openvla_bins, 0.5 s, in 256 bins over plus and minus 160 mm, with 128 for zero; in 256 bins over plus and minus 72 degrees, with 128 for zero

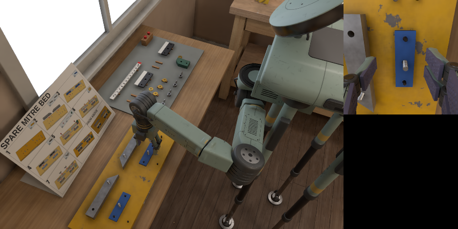R -95 120 1095, -1 62 78, 92 32 -23, 66. Base. Camera 1007, 1 -61 -79

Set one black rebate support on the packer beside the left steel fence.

118 49 176 128 128 128 141 128 128 128
